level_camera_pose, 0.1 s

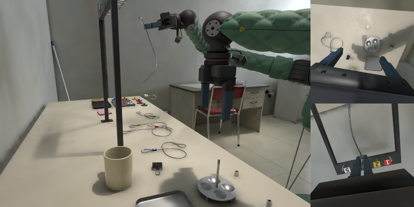R -36 -135 926, -92 20 -35, 36 -1 -93, 9. L 164 140 527, 0 100 0, 19 0 -98, 110. Camera 351, 0 23 97, 100 0 0
R491466481408520465536499407009 L541535382500600500519500402110

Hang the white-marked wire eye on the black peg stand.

R490465484408520466535500406000
